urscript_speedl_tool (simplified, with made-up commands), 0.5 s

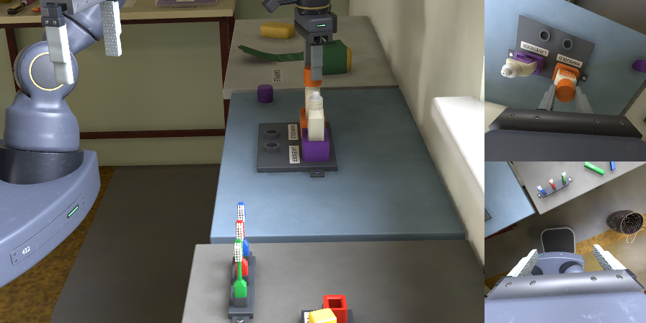R -208 284 946, 0 100 0, -36 0 -93, 110. L 122 481 1464, 0 100 0, -20 0 98, 35. Camera 625, -2 42 91, 100 4 0

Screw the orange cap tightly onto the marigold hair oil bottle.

right: speedl(in_tool([0.001, -0.001, 0.000, 0.00, 0.00, 0.00]), a=5)
right: rq_move(0)
left: speedl(in_tool([0.000, 0.000, 0.001, 0.00, 0.00, 0.25]), a=5)
left: rq_move(150)
